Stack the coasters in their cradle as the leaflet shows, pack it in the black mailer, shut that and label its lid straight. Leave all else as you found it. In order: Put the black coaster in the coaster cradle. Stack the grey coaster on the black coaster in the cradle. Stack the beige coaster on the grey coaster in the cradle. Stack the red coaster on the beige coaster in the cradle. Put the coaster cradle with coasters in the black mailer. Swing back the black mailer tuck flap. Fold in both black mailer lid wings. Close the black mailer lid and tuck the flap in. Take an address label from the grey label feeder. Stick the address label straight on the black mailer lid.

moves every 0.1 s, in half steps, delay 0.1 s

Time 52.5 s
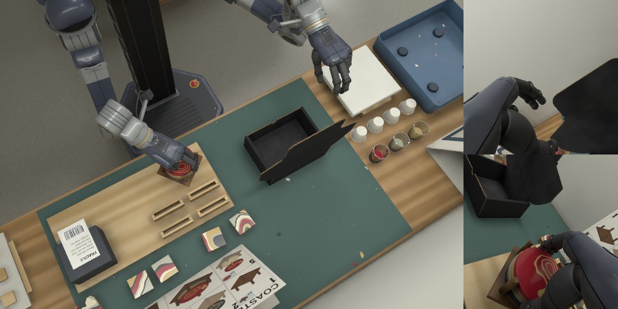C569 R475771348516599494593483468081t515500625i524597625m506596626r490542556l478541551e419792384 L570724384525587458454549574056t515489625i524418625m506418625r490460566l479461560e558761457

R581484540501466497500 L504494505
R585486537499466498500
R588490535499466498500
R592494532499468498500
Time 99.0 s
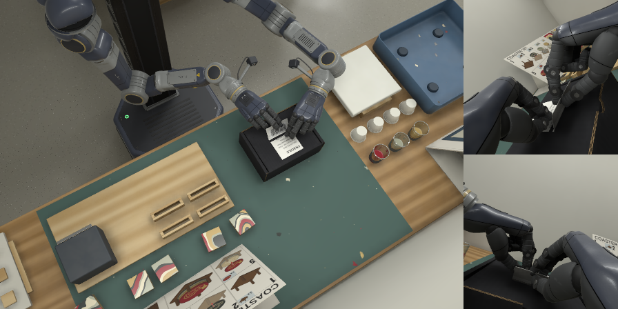C569 R543778380568558455525424440000t515540623i523550625m506551624r490543556l478542550e429802422 L554782375474582449538558573000t516453622i524449626m507449626r490458558l478459552e548783482

R500490500t500498500i500502500m501502500 Lr500500503
Rt500498500i500504500m500504500 Lt500496499i498506498m499505497r500500501l500500501
R496494501t501497499i500505500m500505500 Lt501494498i498507497m500507497r500500499l501500499
R497496503t502494500i501509500m500509500r500498504l500498504 Lt501493498m500507497r500499498
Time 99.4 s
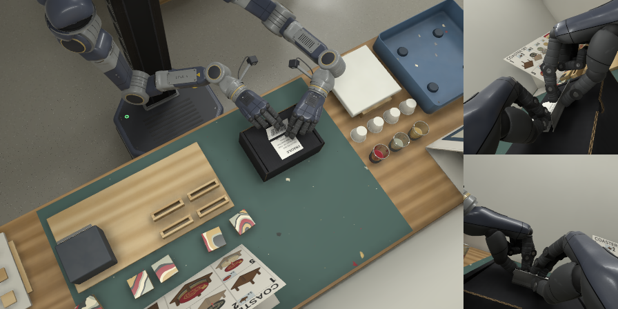C569 R543777380569557455525424441002t513535624i523552625m507553625r490543556l478542550e430802422 L554782375473582449538558573000t515453622i524449626m506448625r490459561l478460555e548783482

R495498504t503494500i501508501r500499504l500499503 Lt501493497m499508496r500499498l500499498
R494498506t503495500r500498507l501498506 Lt501492497i498508497r500499498
R495496506i500503500r500500504l501499502 Lt501491496r499499498l500499498
Rt503500500r500500504l501498503 Lt501494497m500509496
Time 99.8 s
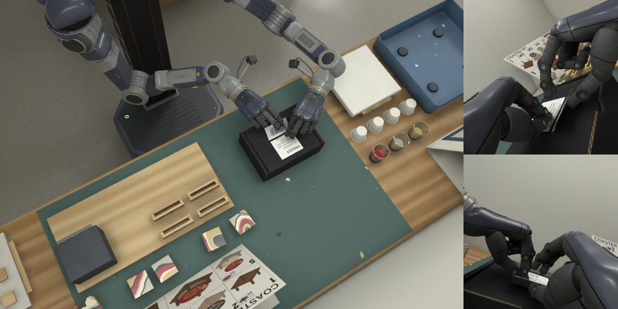C569 R543777380569557455525424441020t514527624i524561626m507562625r490541560l478540554e429802422 L554782375473582449538558573000t515452622i524450626m505449625r490458559l478459553e548783482

R495496506r500500502l501499503 Lt501499500i498505498m501507498
R495496506t504502500r500500502 Lt501500500r500501501l501501501
R497496505r500500502l500500502 Lr500501502l501501502
R497496505t504503499r500499501
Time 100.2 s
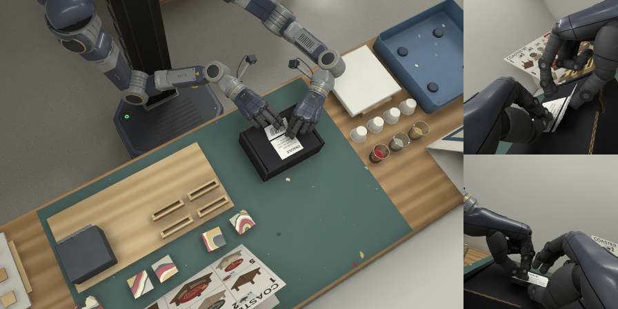C569 R543777381569557455525424441022t514526625i524562625m507562625r490541564l479539558e429802422 L554782375474582449538558572000t515453622i525451625m507450626r490458558l478459552e548783481

R497496505t503503499r500499501 Lr500501502l500500502
Rt503504499
R497496505
R497496505t503503500
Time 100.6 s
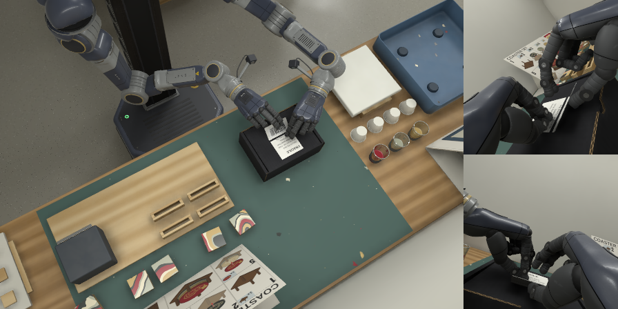C569 R542776381569557455525424441020t515527624i524562625m507562625r490540566l479539559e429802422 L554782375474582449538558572000t515454622i524451625m507450626r490459560l478460555e548783481

R497496505t503503500
hold
R497496505
Rt499501500
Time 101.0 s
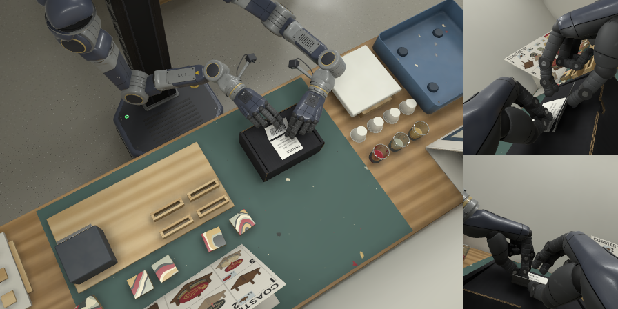C569 R542776382569557455525423441017t517530624i524562625m507562625r490540566l479539559e429802422 L554782375474582449538558572000t515454622i524451625m507450626r490459561l478459555e548783481

Rt498501500
R497500499t497501500
R495496504
R494494508
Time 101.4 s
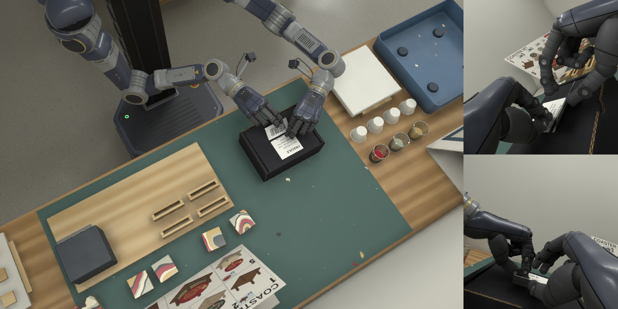C569 R542776382569557455525424441016t516531624i524562625m507562625r490540566l479539559e429802422 L554782375474582448538558572000t515454622i524451625m507450626r490459561l478459555e548783481

R493494511
R491492511
R491492511
R494496508
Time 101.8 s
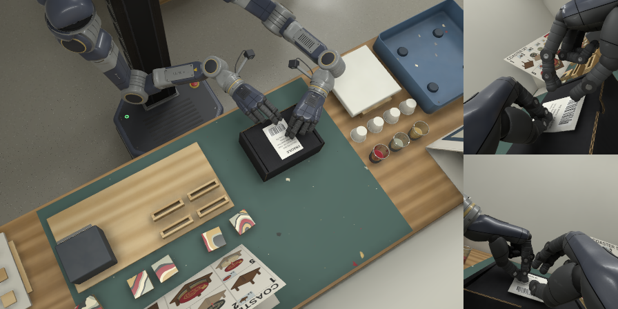C569 R541774384569557455525424441016t515532624i524562625m507562625r490540566l479539559e429802423 L554782375474582448538558572000t515454622i524451625m507450626r490459561l478459555e548783481

R497498503
hold
hold
hold
hold
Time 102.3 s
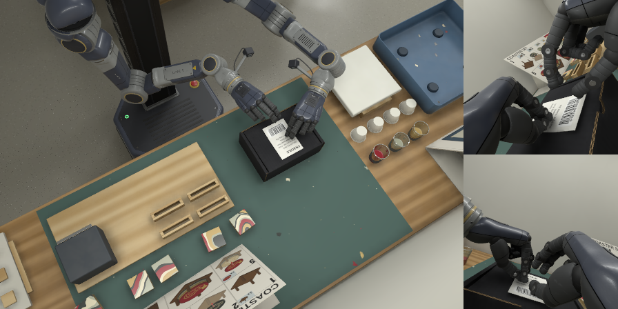C569 R540774385569557455525424441016t515532624i524562625m507562625r490540566l479539559e428802423 L554782375474582449538558572000t515454622i524451625m507450626r490459561l478459555e548783481

hold
R500500500
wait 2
R497500499
hold
R493498498t500491500i500509500m500510500 L497512499502502499500
R483492499t500490500i500510500 L497508497502504499500
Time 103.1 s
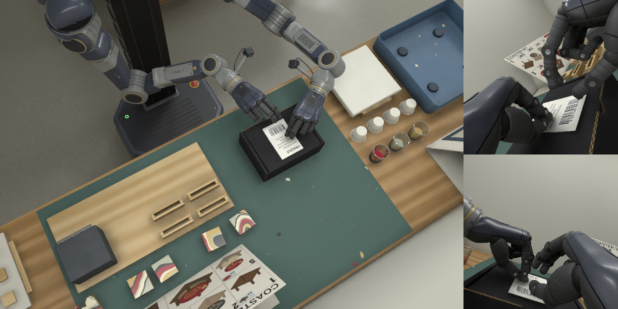C569 R540774385569557455525424441016t515532624i524562625m507562625r490540566l479539559e428802423 L554782375474582449538558572000t515454622i524451625m507450626r490459561l478459555e548783481

R465484496 L498504486502504499500
R445476492 L499500471502504499500t500499500i498502499m499502498
R432472483 L500500458t500497500m499502498r500500501l501501501
R426472471 L498502453t500495499i498503499m499503497
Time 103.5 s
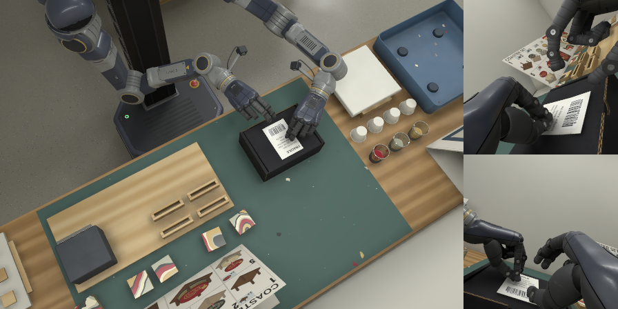C569 R531770384569557456525424441035t515522624i524572625m507572625r490540566l479539559e422805423 L554781371472582450540557572000t515456623i524451625m507450626r490459561l478460555e550781476

R425474460 L496504466t501493498i499505498m499505497r500499499l501500499
R425478454 L491504492i499505498r500499498l500499498
R427480453 L483502518t501493498
R431482454 L473502540t501497499i499503499m500504498r500499497l500499498
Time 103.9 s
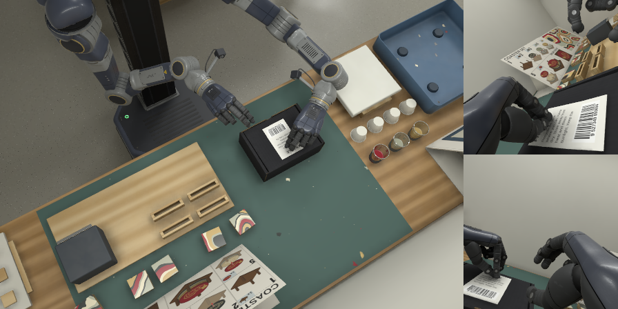C569 R517765376569557456525424440035t515522624i524572625m507572625r490540566l479539559e414806423 L553781365472582450540557572000t515454623i524451625m506450626r490459560l479460555e550780474

R445486463 L465502555t501503501i499500500m500501500r500499498e479524546
R461490476 L462502560t501504500i500499500r500500501l501501501
R477494488 L467504554t501503500r500501503l501501503
L473504542t501501500i500501500m500501499r500501503
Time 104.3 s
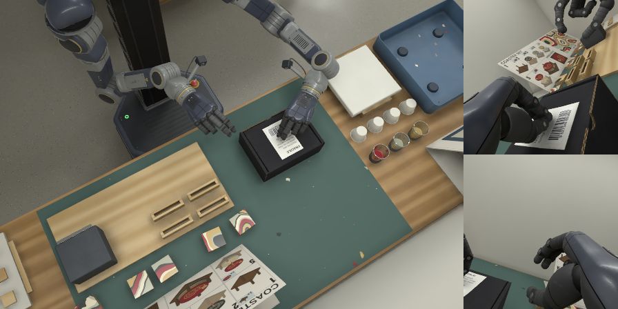C569 R505762369569557456525424441035t515522624i524572625m507572625r490540566l479539559e408807424 L547781376473582450540557572000t515455623i524450626m506449626r490458558l478459553e546785483

R497500499 L481506527t501501500l500500501
L490508514t501499499i500501499m499502498
L495506506t502494497i499505498m499505497r500500499l500500499
L497504503t502490496i498507497m499507496r500499497l500499498
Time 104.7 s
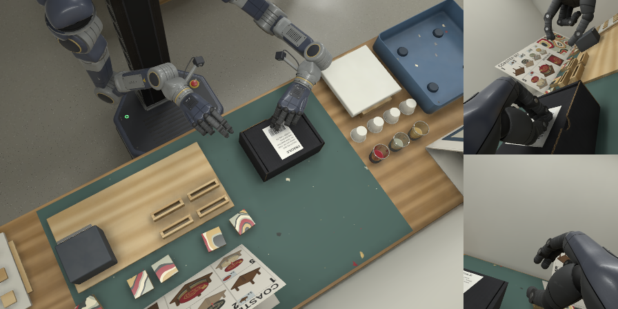C569 R504762368569557455525424441035t515522624i524572625m507572625r490540566l479539559e407807424 L543782382472582449540558572000t515454621i525449626m506449626r490459561l479460555e541789487

Lt502493497i498508497m500509497
Lt501498500i498505499m501506499l500499498
Lt501500501i498504499l501500500
Lr500501501l501501501
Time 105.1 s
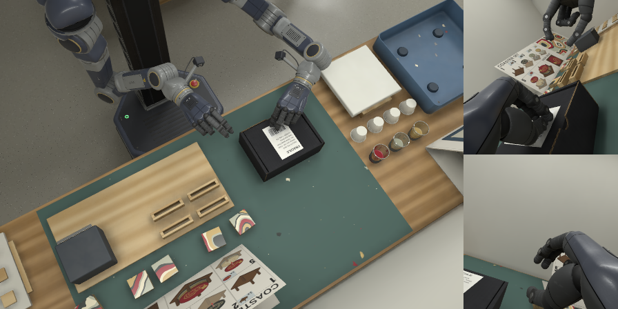C569 R504762368569557455525424441035t515522624i524572625m507572625r490540566l479539559e407807424 L543782382472582449540558571000t515454621i525451625m505450626r490458559l478459553e541789487

L500502500
L501490504t500504501i500499500m500499499r500500502l500500502
L507474508t500514502i500490501m501489499r500501505l501501503
R498498501 L520452517498496501500t500519502i500483500m501482500l501502503e521478508
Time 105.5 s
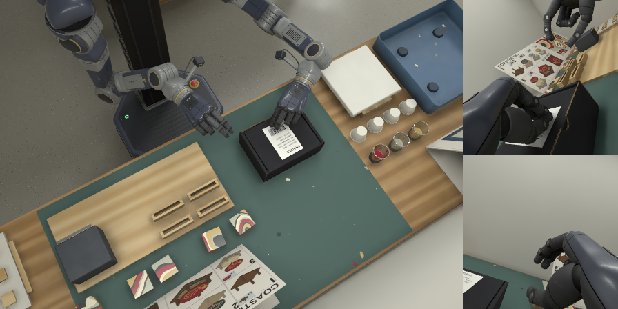C569 R504762368569557455525424441035t515522624i524572625m507572625r490540566l479539559e407807424 L543781382472582450540557572000t515456623i525450626m506451626r490459560l479460554e542788487

L533438525496492501500t500518501i501483500m500486500r500501505l500502503e524476516
L551442537494484502500i499487498m500489500r500500502l500500502e513482521
L566452544492478502500t500504500r500500502l500500501e504490526
L575458548492476502500m500497500l500499501
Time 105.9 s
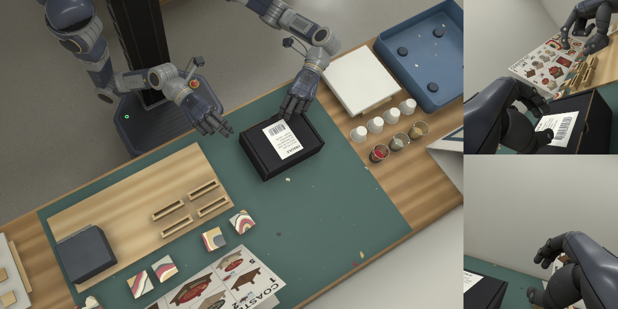C569 R504762368569557455525424441035t515522624i524572625m507572625r490540566l479539559e407807424 L551770388475581446535559573025t515474624i525434626m506434626r490460565l479462558e545784490

L578460549492476502500i500499500
L575462546492476502500
L567466542492476502500e501492523
L552474532494482502500e501492518
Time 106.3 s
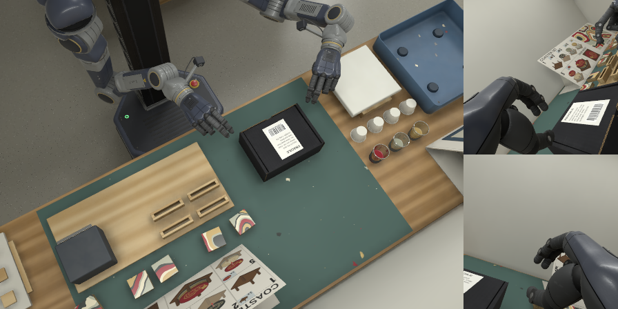C569 R504762368569557455525424441035t515522624i524572625m507572625r490540566l479539559e407807424 L569761397484577438520564574030t515476624i524431625m506431625r490460566l479461559e545783496

L532482522496488501500e501494510
L514492510
hold
hold
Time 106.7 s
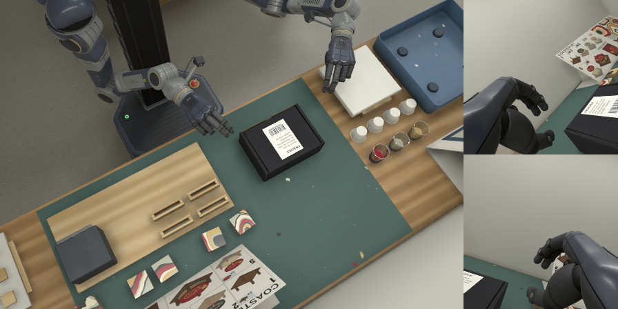C569 R504762368569557455525424441035t515522624i524572625m507572625r490540566l479539559e407807424 L578757402489574434511567574030t515476624i524431625m506431625r490460566l479461559e546782499

hold
hold
hold
L496498499
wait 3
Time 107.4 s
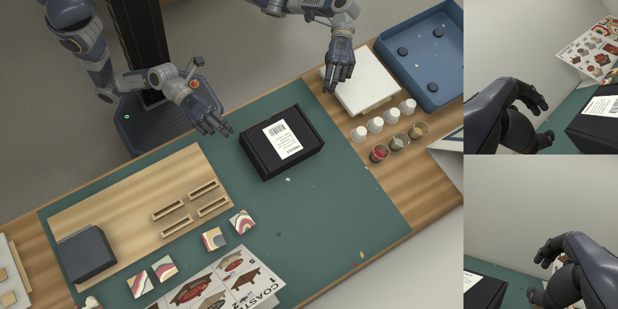C569 R504762368569557455525424441035t515522624i524572625m507572625r490540566l479539559e407807424 L578757402489574434511567574030t515476624i524431625m506431626r490460566l479461559e546782499

hold
hold
hold
hold
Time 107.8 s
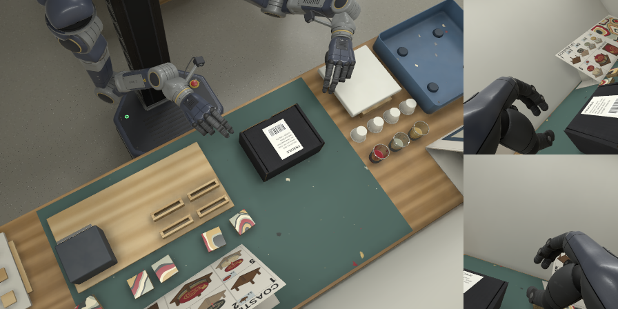C569 R504762368569557455525424441035t515522624i524572625m507572625r490540566l479539559e407807424 L578757402489574434511567574030t515476624i524431625m506431625r490460566l479461559e546782499

hold
hold
hold
hold
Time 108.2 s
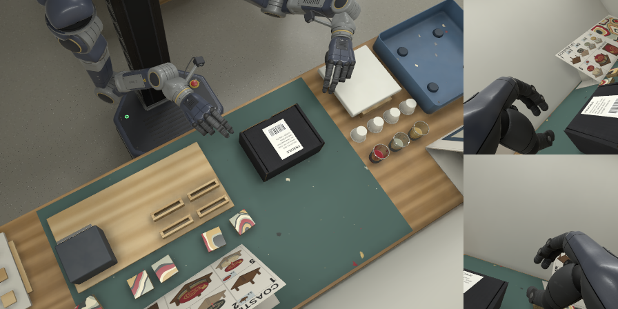C569 R504762368569557455525424441035t515522624i524572625m507572625r490540566l479539559e407807424 L578757402489574434511567574030t515476624i524431625m506431625r490460566l479461559e546782499

done
